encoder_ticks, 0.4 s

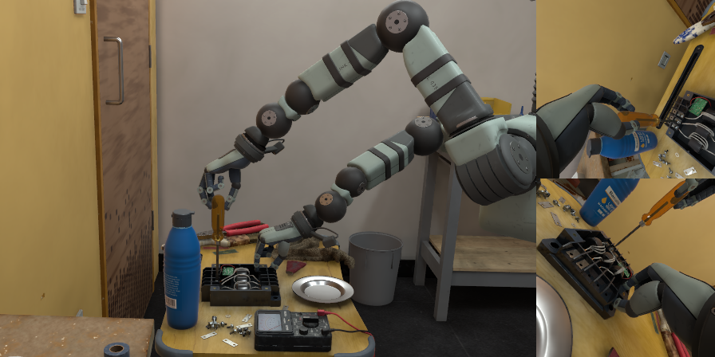R joints 88 -19 61 61 18 21 -58, 523 265 31, 22 22 -95, 64 70 31, 7, tips 13 25 104, 13 51 106, 6 38 53, -9 36 46. L joints 146 -1 -17 103 10 -9 8, 547 381 199, -7 19 -98, -89 -46 -2, 16, tips 12 -24 104, 19 -50 105, 5 -55 105, -9 -36 47. Torso joints 548. Camera -259 1230 566, 61 -75 -26, -77 -63 3
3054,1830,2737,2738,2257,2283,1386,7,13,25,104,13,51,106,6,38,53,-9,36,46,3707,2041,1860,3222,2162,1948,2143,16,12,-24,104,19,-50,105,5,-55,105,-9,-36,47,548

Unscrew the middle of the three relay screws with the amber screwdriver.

3050,1828,2733,2734,2254,2282,1384,0,16,45,97,18,26,94,5,38,53,-9,36,46,3550,1968,1885,2976,2427,1585,2493,1,12,-42,98,19,-47,104,5,-42,99,-9,-36,47,548
